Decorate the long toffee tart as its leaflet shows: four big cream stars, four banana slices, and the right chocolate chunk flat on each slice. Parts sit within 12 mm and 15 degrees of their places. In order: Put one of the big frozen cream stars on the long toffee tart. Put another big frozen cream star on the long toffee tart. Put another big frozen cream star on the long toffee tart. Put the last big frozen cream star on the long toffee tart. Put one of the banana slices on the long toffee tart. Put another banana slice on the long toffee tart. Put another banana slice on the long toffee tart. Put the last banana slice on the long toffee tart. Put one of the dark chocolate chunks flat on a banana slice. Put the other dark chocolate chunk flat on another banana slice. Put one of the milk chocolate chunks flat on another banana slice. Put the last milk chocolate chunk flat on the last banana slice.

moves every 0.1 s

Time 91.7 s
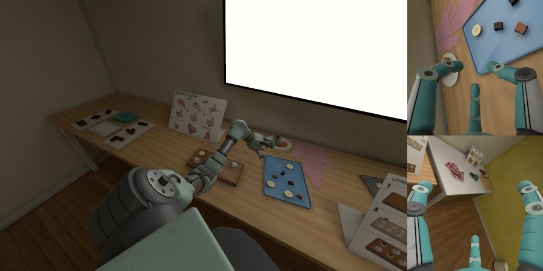C538 R615509161595529509521460411142t500418647i571541647m429541647e573481223 L587629384575565505474537411046t500531646i527484647m473484647e503620332 E556537

L559503485501496498500
L551502487501496498500
L534501491
hold
hold
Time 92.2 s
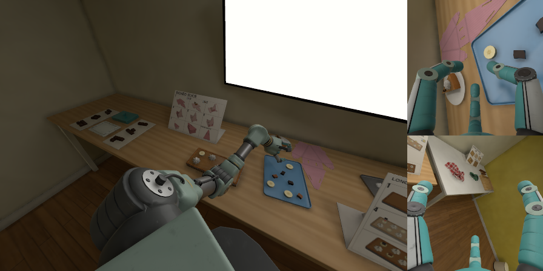C538 R615509161595529509521460411142t500418647i571541647m429541647e572481223 L609631379577564509478539410046t500531646i527484647m473484647e516617327 E556537

hold
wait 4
L499499499
hold
hold
L513506494500497497500t500505500i504498500m497498500
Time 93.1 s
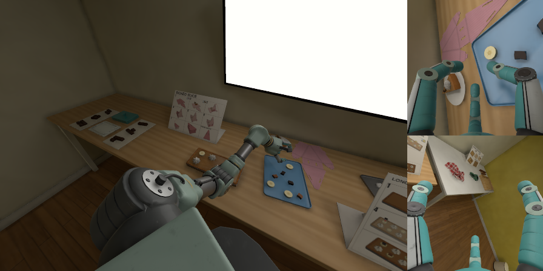C538 R615509161595529509521460411142t500418647i571541647m429541647e573481223 L609631379577563509479539410046t500531646i527484647m473484647e516617327 E556537

L528514489501494495500
L537523484501493493500
L536525485502493493500t500501500
L525527489
L515526494501497497500
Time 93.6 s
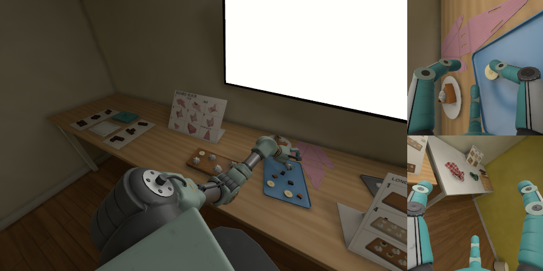C538 R615509161595529509521460411142t500418647i571541647m429541647e573481223 L620638375580558515488541409054t500535646i530483647m470483647e521619320 E556537

L506523498
L502518499
L500511500
hold
hold
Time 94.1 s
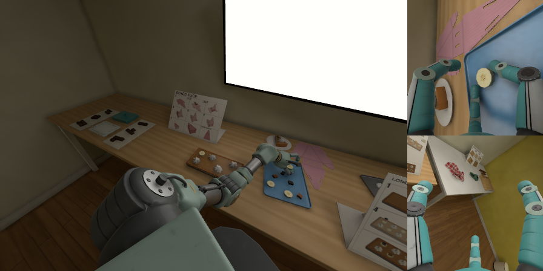C538 R615509161595529509521460411142t500418647i571541647m429541647e573481223 L623646374581556517490541409054t500535646i531482647m470482647e522619319 E556537

hold
Lt500501501
hold
L498501500t500493501i493504500m508505500
L498503499t500489500i489506500m511507500
L497504499t500488500i489506500m511507500
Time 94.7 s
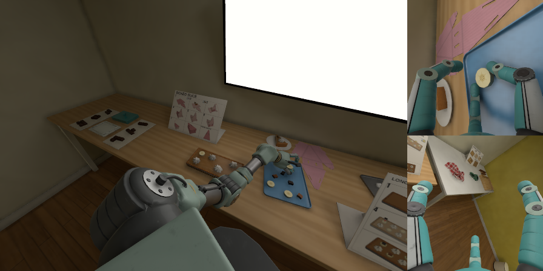C538 R615509161595529509521460411142t500418647i571541647m429541647e573481223 L623647374581556517490541409041t500528647i525485647m476486647e522619319 E556537

L497503499t500498499i498501499m503502498
L497500499t500497498i497502498m506506496
L498495500t500497498i496502497m508508495
L498486500
L499476500500502500500t500495499i497502499m506507498
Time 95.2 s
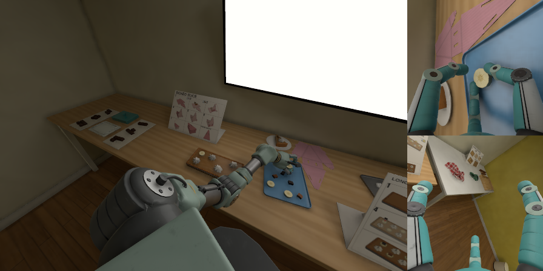C538 R615509161595529509521460411142t500418647i571541647m429541647e573481223 L623647374581556517490541409031t500525646i518490644m480486646e521620319 E556537

L492469498500505500500t500496499i501500501m502505499
L480468497500510501500i502499501m500504499
L463471495500515501500
L448478494500519501500t500497499m502504499
L438484492500521500500t500497499m504504499
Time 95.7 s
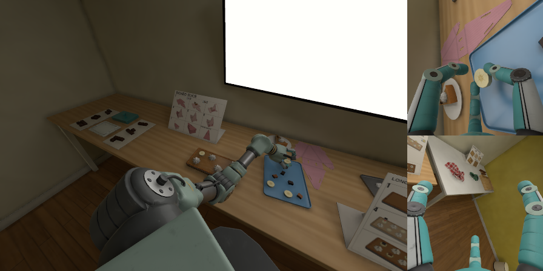C538 R615509161595529509521461411142t500418647i571541647m429541647e572481223 L615636373582557508480541411032t500525646i519489645m478487646e514620324 E556537

L432488491500522500500t500496499i499501500m505505499e451508521
L429489490500522501500t500495498i498501499m506505497e449505521
L428490489500521501500i497502499m506506497
L428490488500519501500t500494498i497502499
L428490487500516501500i498501499
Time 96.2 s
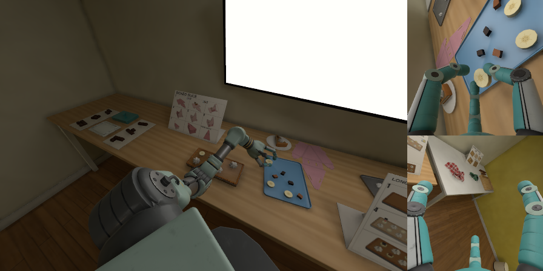C538 R615509161595529509521460411142t500418647i571541647m429541647e573481223 L588632369580558485455541421029t500524646i517491644m480487646e492624332 E556537

L428489486500512501500m505507497e439499511
L428489486e437500505
L429490484500503501500e434501498
L429491484500498501500e431502491
L431494483500493502500e433504481
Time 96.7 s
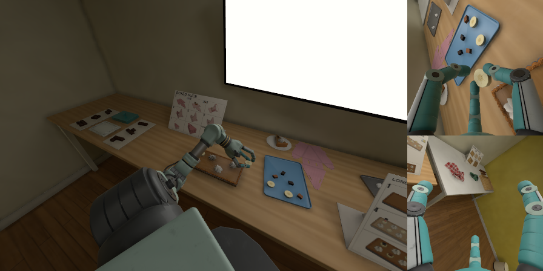C538 R615509161595529509521460411142t500418647i571541647m429541647e573481223 L556628363577559476446541427027t500524646i515491643m480488646e465624333 E556537

L434500483499489501500e437508470
L447511485499488501500e453513463
L466524490499489500500e475519461
L484530494500492500500e494520466
L495529497t500496499i501499501m503506499e504517475
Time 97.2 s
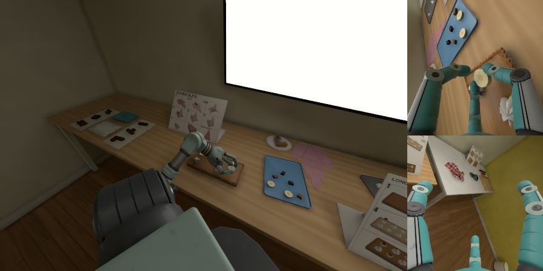C538 R616509162595529509521460411142t500418647i571541647m429541647e574482223 L537633359579560487456540420027t500523646i515491643m480488646e449630319 E556537

L498523499t500498499i504498502m500504500e506512483
L499518499500499501500
L499511499
L499505499
hold
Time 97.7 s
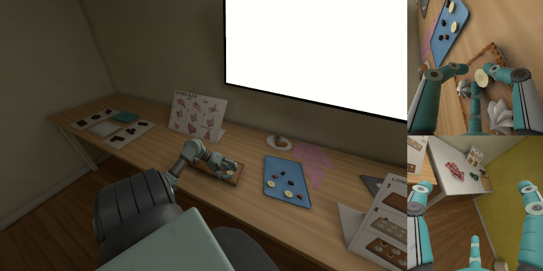C538 R616509162595529509521460411142t500418647i571541647m429541647e574482223 L536642358579560489458540418031t500524646i519489645m478488647e450633314 E556537

Lm503503498
hold
hold
Lt500499500m501501500
L500496499t500499500m500500501
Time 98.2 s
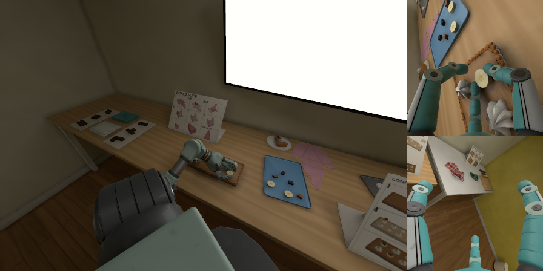C538 R616509162595529509521460411142t500418647i571541647m429541647e574482223 L536642358579560489458540418031t500524646i519489645m478488646e450633314 E556537

L500493499t500502500i501499500m498500500
L500489499t500503500i503498500m498499500
L500482498t500504500i504498500m497499500
L501474498t500504500i504498500m497498500
L507468498t500502500i504498501m497498500e500487521
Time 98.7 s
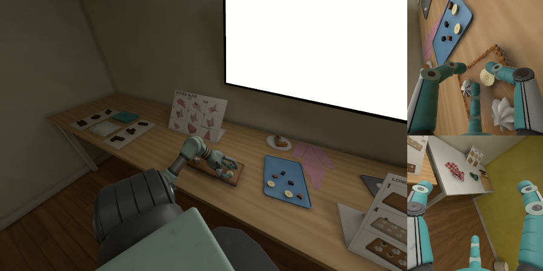C538 R616509162595529509521460411142t500418647i571541647m429541647e574482223 L536637358579560489458540418040t500529646i522487645m475486647e448631317 E556537

L516466498500501501500t500501500i503498501e508486527
L533474497501503504500t500501500i503498501e524486533
L549484496502505508500e539484538
L561493495503507512500e553481541
L565496495503509514500i501499500e563477541
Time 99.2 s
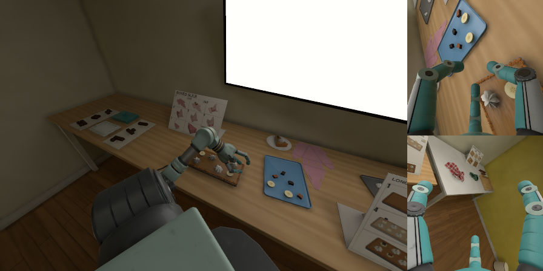C538 R616509162595529509521460411142t500418647i571541647m429541647e574482223 L551629357574566486451537421045t500531646i526485646m473485647e459625330 E556537

L565497495504509515500e569475536
L563497495504509514500e572475528
L559497495504507512500e569478518
L552497495503505509500e561482510
L535497496502503505500e542488504
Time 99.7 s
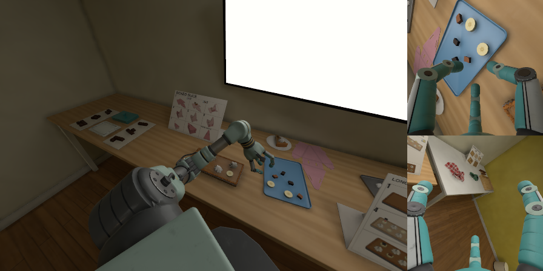C538 R615509162595529509521460411142t500418647i571541647m429541647e573482223 L576629356558580482436530429046t500531646i527484646m473485647e486616341 E556537

L518497497e523494501
hold
L500498498501500500500
hold
hold
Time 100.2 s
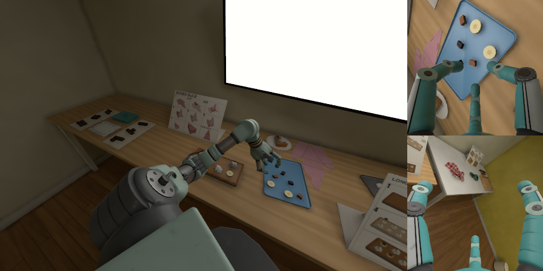C538 R615509161595529509521460411142t500418647i571541647m429541647e573481223 L580629355556581482435529430046t500531646i527484646m473485647e491614341 E556537

L507510489t500501500i501500500m500499499
L514522479
L518532473
L517534475t500501500e514523473
L512532482e510520475
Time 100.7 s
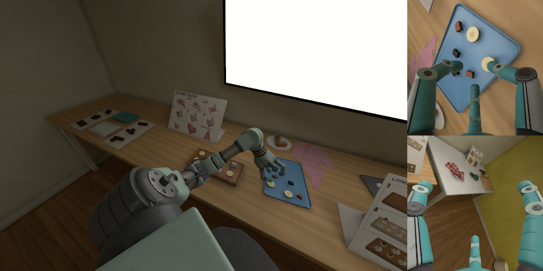C538 R615509161595529509521460411142t500418647i571541647m429541647e573481223 L584636349556581482434529430047t500532646i527484646m473484646e494620335 E556537

L507530489e507516479
L503523496
L501518498500500500500
L500510499
hold
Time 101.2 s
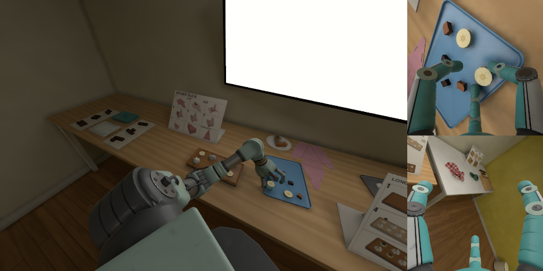C538 R615509161595529509521460411142t500418647i571541647m429541647e573481223 L587647346556581482435529430048t500532646i527484646m473484646e495625329 E556537

hold
hold
Lt500501501
hold
L499502499t500494501i493504500m506504500
L498503500t500489500i490505500m509506500
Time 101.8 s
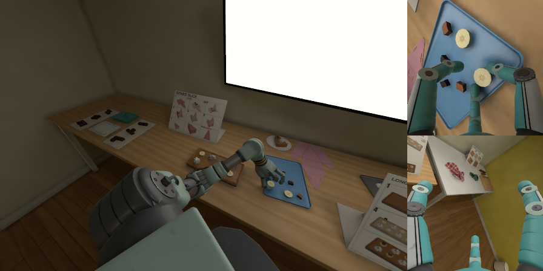C538 R615509162595529509521460411142t500418647i571541647m429541647e573482223 L587648346556581482434529430044t500530646i526485646m474485646e495625329 E556537

L498504500t500497500i498501500m502501500
Lt500499499i498501498m504503498
L498501500t500498498i496502497m507507496
L498496500
L498488500t500496499i495503498m507507497
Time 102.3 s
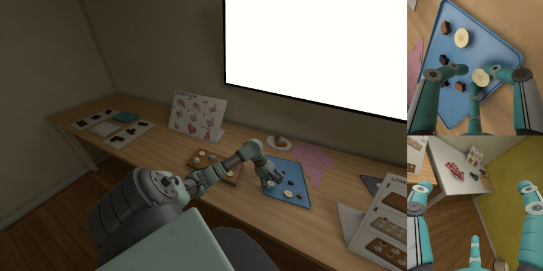C538 R616509162595529509521460411142t500418647i571541647m429541647e573482223 L587648346555581482434529430031t500525645i518490644m479486645e494625329 E556537

L499479500t500495499i497502499
L493471501500499500500t500496499i501500501m501505499
L484468504500498500500t500498500i503498502m499504500e491490515
L470470509500496500500e477491516
L456477514500494500500e462494516
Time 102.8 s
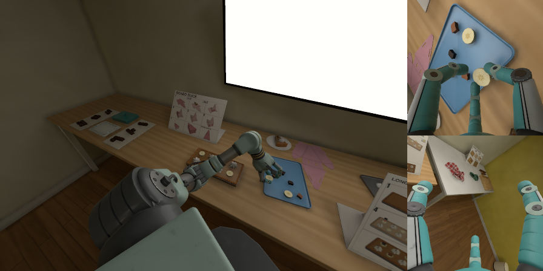C538 R615509161595529509521460411142t500418647i571541647m429541647e573481223 L581637348556581484437529428032t500526646i519489645m477487646e491622334 E556537

L444484519500493500500t500497499m503503499e449494515
L438488521500492500500e442494512
L435490521500491500500t500496499i499501500m504503499e439493508
L434491521500490501500i498502499m505504498e438491504
L434491521500489501500i499501500m503504499e438490501
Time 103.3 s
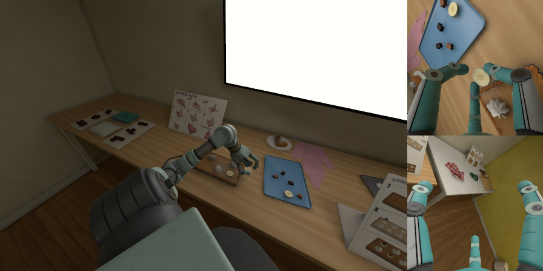C538 R615509161595529509521460411142t500418647i571541647m429541647e573482223 L555633357558581491446529421031t500525646i518490645m479487646e467619339 E556537

L434491521500488501500t500497499m502504499e439488497
L435491521500488501500m503504499e441488494
L435490521500488501500t500496498i499500499m504505498e444487490
L435490521500489501500i498501499m505505498e448488487
L435491522500490501500t500495499i497501499m506506498e452489484
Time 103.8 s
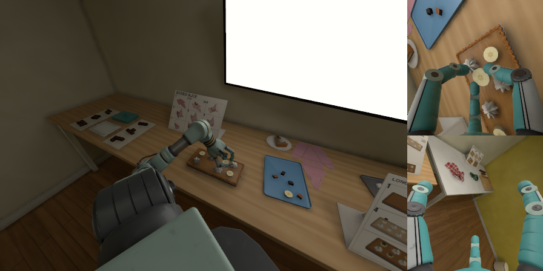C538 R616509162595529509521460411142t500418647i571541647m429541647e573482223 L528630367558582501460529413029t500524646i517490644m479487646e443614336 E556537

L437495521500491500500t500495499i497502499m506506497e458493481
L440502520500493500500t500494498e466499478
L453513515500494501500t500493498i498502499m506507497e479508476
L471524509500496501500
L487529503501497501500
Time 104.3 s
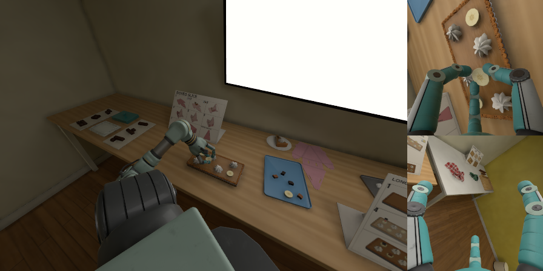C538 R616509162595529509521460411142t500418647i571541647m429541647e574482223 L509633374557582506468529410026t500523646i514493643m480487646e431615326 E556537

L496528500t500496498i502499501m503506498
L499522499t500497499i504497502m501505499
L500516499
L499510499
Lt500497499
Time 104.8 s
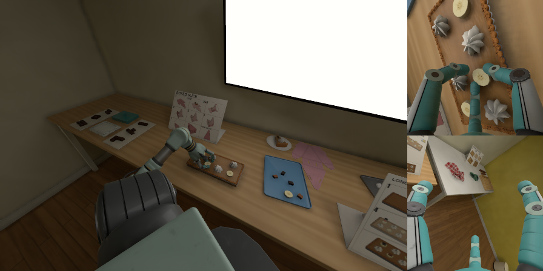C538 R616509162595529509521460411142t500418647i571541647m429541647e574482223 L508642374557582507469529409029t500524646i517490645m479488646e432621321 E556537

hold
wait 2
L500497498t500498499m501502499
L500496499t500499500m501500500
L500493499t500502500i501499500m499499500e501499503
L500489499t500503500i503498500m498499500e500497505
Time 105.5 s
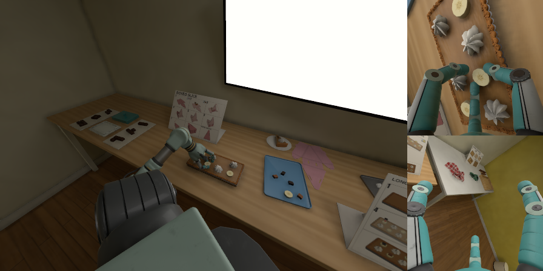C538 R616509162595529509521460411142t500418647i571541647m429541647e574482223 L508642374557582507469529409031t500525647i517490645m478486647e432621321 E556537

L500482499t500504500i504498500m496499500e497491509
L501474498t500505500i506497501m495498500e494485514
L508470494500499500500i506497501m497498500e495482518
L518469490500498500500i505497501m499499500e500483521
L534479482499496501500e510490520
